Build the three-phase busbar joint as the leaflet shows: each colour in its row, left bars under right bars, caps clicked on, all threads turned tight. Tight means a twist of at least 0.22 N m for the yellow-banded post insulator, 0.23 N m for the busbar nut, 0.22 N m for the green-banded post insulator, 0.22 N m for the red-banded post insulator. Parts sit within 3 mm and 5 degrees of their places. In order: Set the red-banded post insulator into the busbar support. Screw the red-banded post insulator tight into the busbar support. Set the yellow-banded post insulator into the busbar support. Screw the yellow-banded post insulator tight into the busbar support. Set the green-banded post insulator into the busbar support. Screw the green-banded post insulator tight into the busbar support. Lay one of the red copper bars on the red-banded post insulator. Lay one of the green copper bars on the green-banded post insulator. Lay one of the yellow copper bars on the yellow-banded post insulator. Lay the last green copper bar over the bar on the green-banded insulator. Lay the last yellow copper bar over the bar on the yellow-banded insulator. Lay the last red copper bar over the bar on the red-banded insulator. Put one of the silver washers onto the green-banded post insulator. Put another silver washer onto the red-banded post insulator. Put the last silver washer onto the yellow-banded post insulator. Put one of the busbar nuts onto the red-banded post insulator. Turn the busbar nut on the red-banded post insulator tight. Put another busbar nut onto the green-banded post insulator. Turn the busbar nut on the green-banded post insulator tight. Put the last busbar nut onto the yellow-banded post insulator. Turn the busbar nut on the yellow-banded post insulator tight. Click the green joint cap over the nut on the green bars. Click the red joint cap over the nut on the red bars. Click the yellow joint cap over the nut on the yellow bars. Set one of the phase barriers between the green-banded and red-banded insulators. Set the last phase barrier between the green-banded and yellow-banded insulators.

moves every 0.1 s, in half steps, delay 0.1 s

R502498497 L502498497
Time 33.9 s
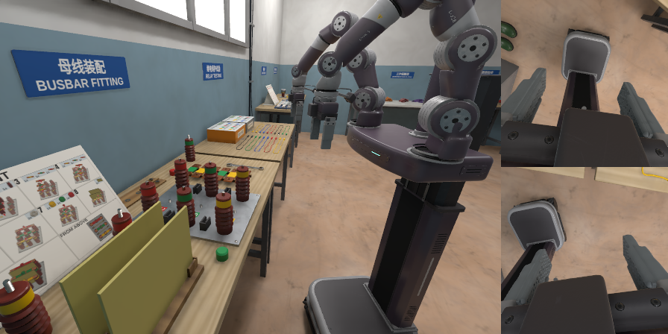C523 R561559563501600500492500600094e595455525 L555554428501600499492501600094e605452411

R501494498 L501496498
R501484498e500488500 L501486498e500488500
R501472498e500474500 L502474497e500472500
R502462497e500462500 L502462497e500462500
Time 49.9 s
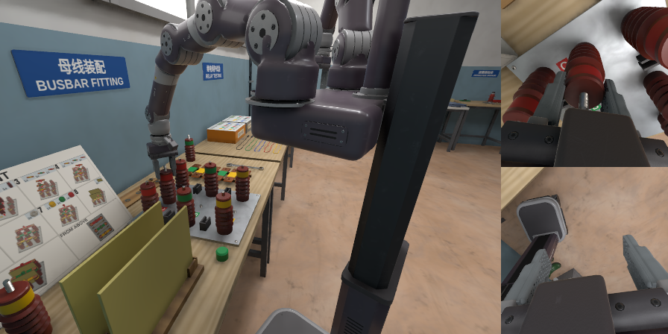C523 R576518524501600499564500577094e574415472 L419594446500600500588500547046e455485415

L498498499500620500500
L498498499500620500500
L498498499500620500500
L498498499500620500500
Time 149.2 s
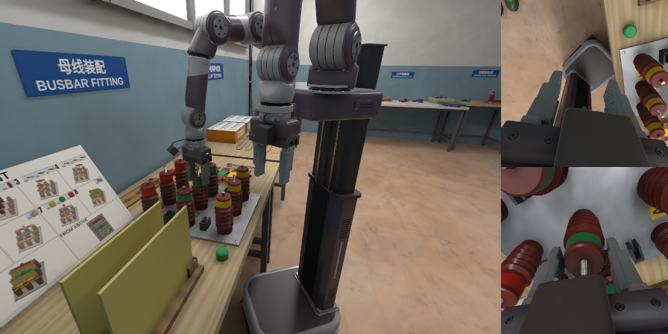C523 R452594440500600501584500446056e470471454 L512555366500600500423500564056e520429378

R502498504500406500500
R502498501500386500500
R502498501500382500500
R502498501498380499500
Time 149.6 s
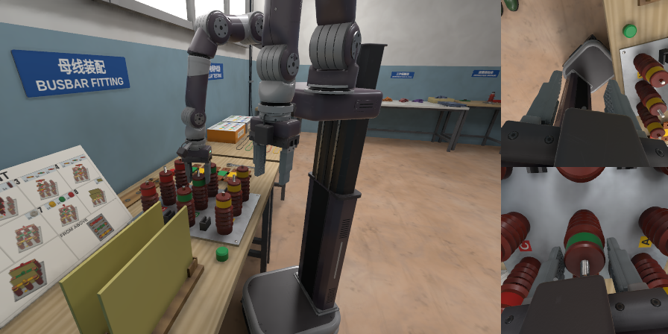C523 R452594440500600501600500501056e470471454 L512555366500600499423500564056e520429378

R500498503498380499500
R500498503500382500500
R500498503500382500500
R503498502500382500500
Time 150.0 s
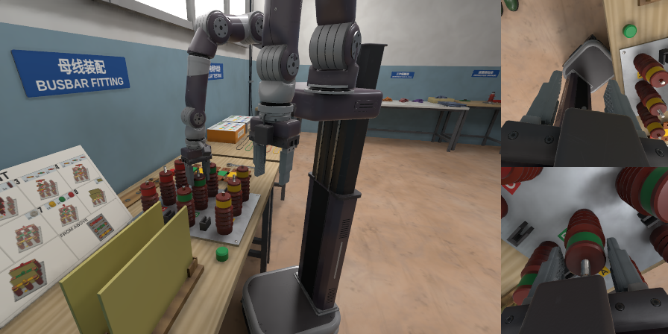C523 R452593440500600501562499579056e470471454 L512555366500600499423500564056e520429378

R502500504500382500500
R500500503500382500500
R500498503498382499500
R502498501498380499500
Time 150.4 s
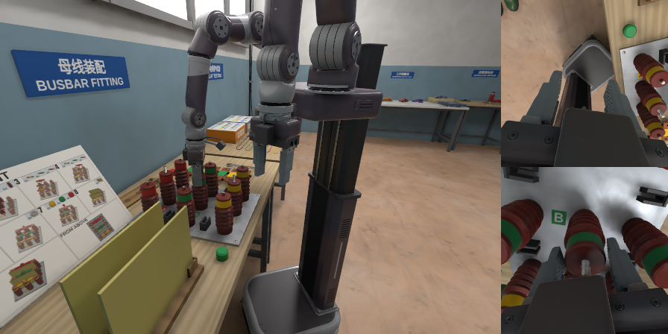C523 R452594440500600501479499598056e470471454 L512555366500600499423500564056e520429378

R503498502500380500500
R502498504500380500500
R500498503500382500500
R500500503500382500500
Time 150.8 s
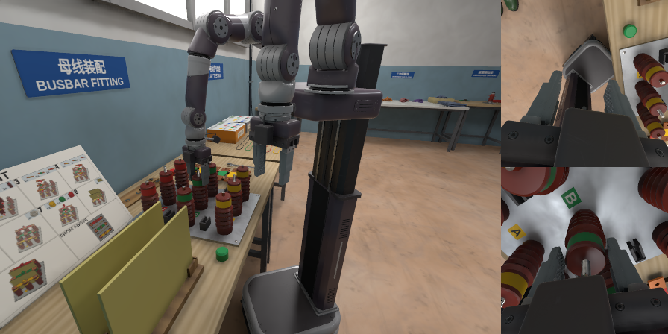C523 R453593440501600501411500545056e470471455 L512555366500600499423500564056e520429378

R503500502500382500500
R503498502499382502500
R500498503499382502500
R500498503500382500500
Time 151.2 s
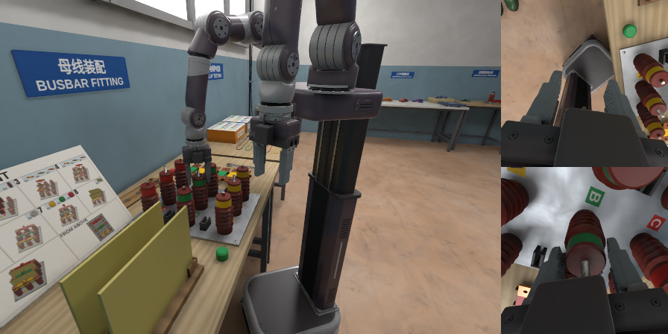C523 R453594440500600501409501459056e470471455 L512555366500600499423500564056e520429378

R500498503500382500500
R502498501500380500500
R502498501500382500500
R500498503500382500500
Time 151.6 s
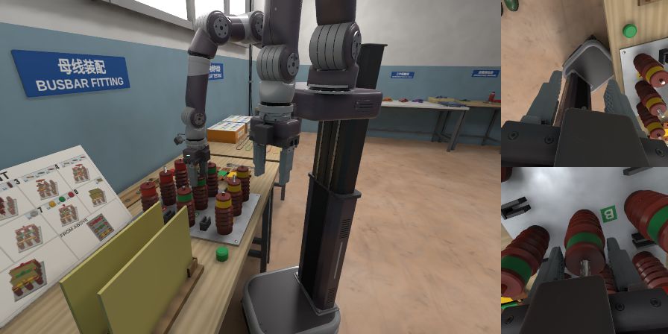C523 R452594440500600501474501403056e470471455 L512555366500600499423500564056e520429378

R502498504498390499486
R502498504498432499500
R502498501499474502500
hold
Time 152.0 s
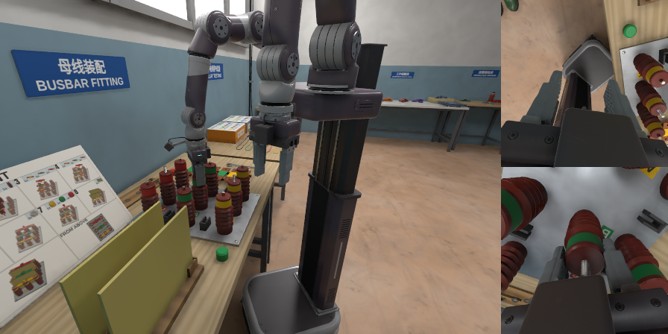C523 R452593440501600501545501411047e470471455 L512555366500600499423500564056e520429378

R502498501500510500493
R502498501500552500504
R502500501500594500500
R502500501500614500500
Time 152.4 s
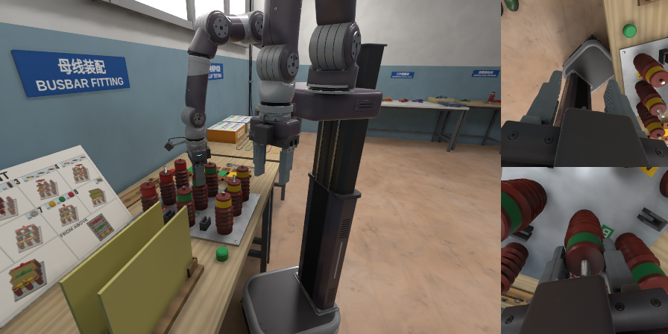C523 R452593440501600501533501406047e470471455 L512555366500600499423500564056e520429378

R502500501500618500500
R502500501500620500500
R502500501500620500500
R500500503500618500500
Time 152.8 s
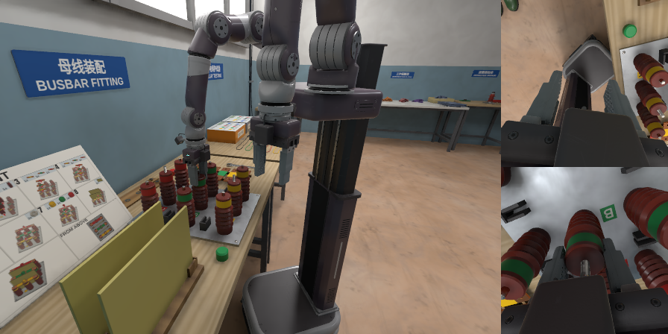C523 R452594440501600500449501414047e470471455 L512555366500600499423500564056e520429378

R500500503500618500500
R502500501500618500500
R502500501500616500500
R503500502500616500500
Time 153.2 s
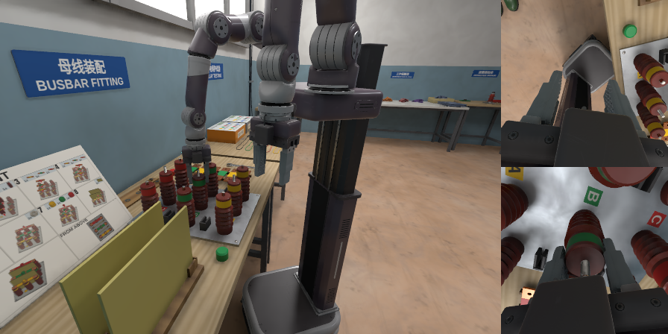C523 R452594440500600500401500485047e470471455 L512555366500600500423500564056e520429378

R503500502500618500500
R503500502500618500500
R503500502500618500500
R503500502500616500500
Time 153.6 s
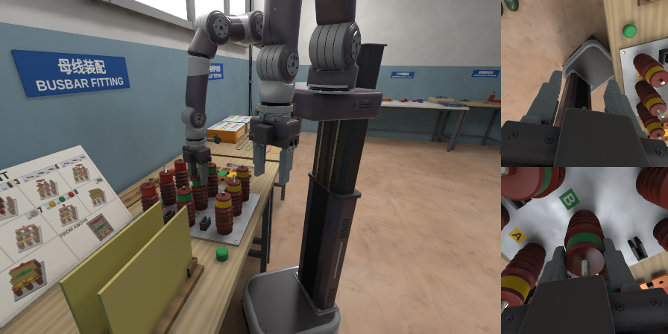C523 R452594440500600501419500559047e470471455 L512555366500600499423500564056e520429378

R503500502500618500500
R503500502500618500500
R503500502500616500500
R503500502500616500500
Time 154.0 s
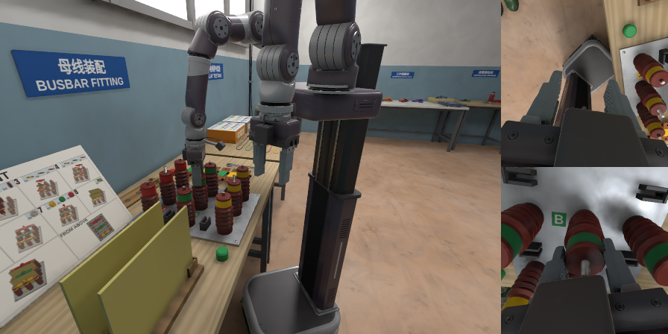C523 R452594440500600501505499600047e470471455 L512555366500600499423500564056e520429378

R503500502500618500500
R503500502500618500500
R502500501500616500500
R502500501500616500500
